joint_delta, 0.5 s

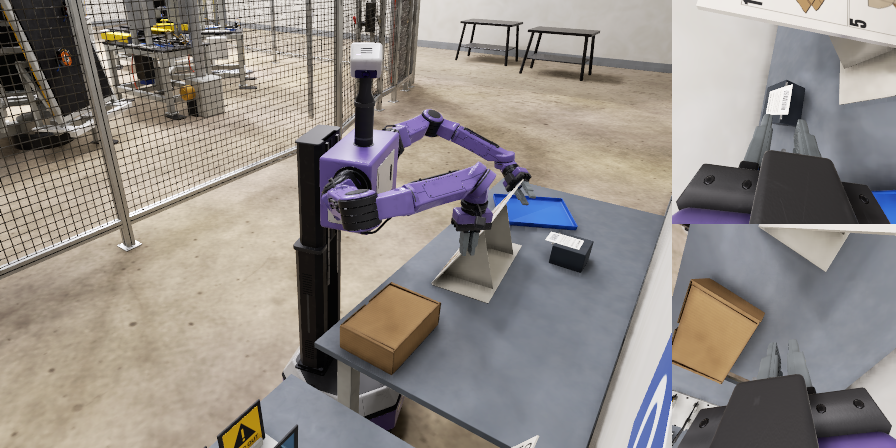R joints 129 62 65 115 -33 -112 -32, 441 -251 1031, 0 0 -100, 88 47 0, 13. L joints 111 75 48 84 8 -52 -154, 592 364 941, 53 -74 -41, -48 13 -87, 30. Torso joints 713. Base. Camera 521 -1458 1733, -32 82 -47, 93 36 0

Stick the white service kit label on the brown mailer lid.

R501501500501501499501500 L339318563355645538381500 B500500500
